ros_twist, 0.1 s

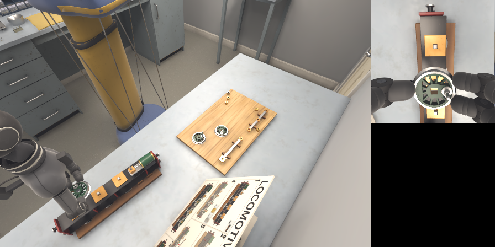R 486 -782 152, 3 0 -100, -86 51 -3, 42, tips 0 -32 159, 15 31 160, -15 32 160. Camera 818 -808 633, -27 55 -79, 92 39 -3

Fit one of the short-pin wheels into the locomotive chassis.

twist: {linear: {x: -0.067, y: -0.088, z: -0.094}, angular: {x: -0.01, y: -0.05, z: -0.09}}
gripper: {position: 0.027}
thumb: {thumb_x: 0.000, thumb_y: 0.000, thumb_z: 0.000}
index: {index_x: 0.000, index_y: 0.000, index_z: 0.000}
middle: {middle_x: 0.000, middle_y: 0.000, middle_z: 0.000}
